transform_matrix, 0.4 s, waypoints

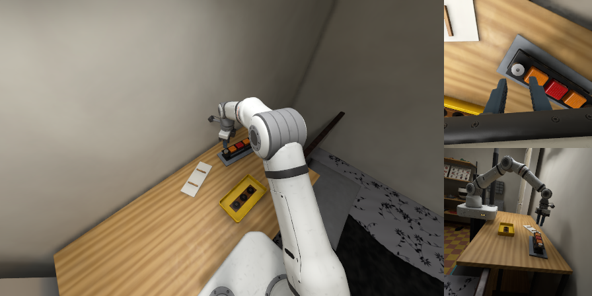R 384 573 1019, 0 0 -100, 91 41 0, 32. Base. Head 45 50. Camera -22 204 1633, 46 45 -76, 71 -71 0
matrix: -0.414 0.910 0.003 0.384 0.910 0.414 -0.005 0.573 -0.006 0.001 -1.000 1.019; gripper: 0.032
base: 0.000 0.000 0.000
head: 0.783 0.871

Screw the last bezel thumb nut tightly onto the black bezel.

matrix: -0.414 0.910 0.002 0.385 0.910 0.414 -0.007 0.574 -0.007 -0.001 -1.000 1.024
